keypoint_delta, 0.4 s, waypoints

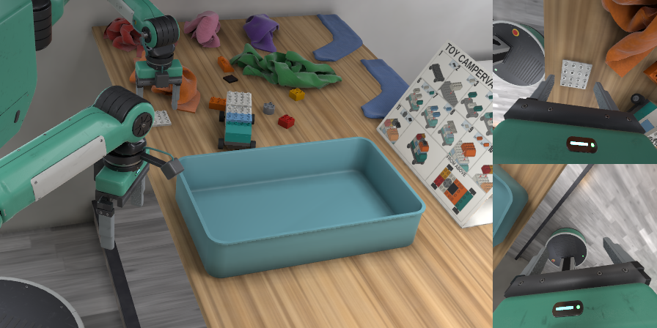R -128 799 948, 0 100 0, -28 0 -96, 110. L -132 980 1629, -1 100 0, 95 1 31, 80. Base. Camera 1025, 6 57 82, 99 -10 0

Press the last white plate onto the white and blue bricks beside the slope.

R500500500 L499514502 B500500500
